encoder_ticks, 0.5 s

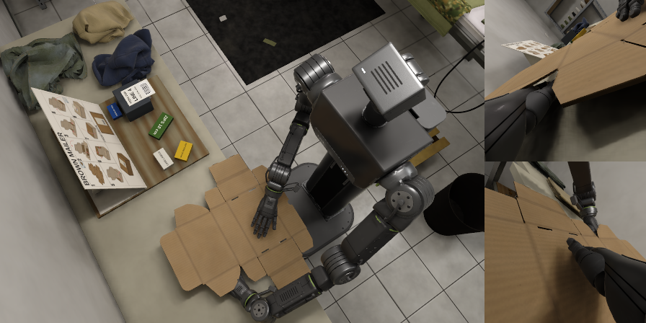R joints -21 10 -33 111 2 -40 -7, 320 7 801, 16 13 -98, 77 61 20, 25, tips 47 87 63, 22 119 84, 4 131 84, -15 123 81, -33 102 73. L joints 33 14 -22 39 87 -64 -99, 548 123 786, 9 -33 -94, -25 91 -34, 25, tips 47 -87 63, 23 -120 81, 4 -128 86, -15 -121 82, -34 -104 70. Torso joints 826. Base. Camera 596 178 2189, -21 -28 -94, -85 53 3
1813,2164,1674,3312,2071,1595,1971,25,47,87,63,22,119,84,4,131,84,-15,123,81,-33,102,73,2427,2202,1800,2489,3035,1318,919,25,47,-87,63,23,-120,81,4,-128,86,-15,-121,82,-34,-104,70,826,0,0,2048

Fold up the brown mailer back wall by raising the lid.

1838,2191,1642,3283,2050,1580,2033,14,47,87,63,22,120,82,3,127,87,-15,122,82,-34,103,71,2427,2202,1799,2491,3035,1318,921,24,46,-87,62,23,-120,82,4,-128,87,-15,-121,82,-34,-104,71,826,0,0,2048
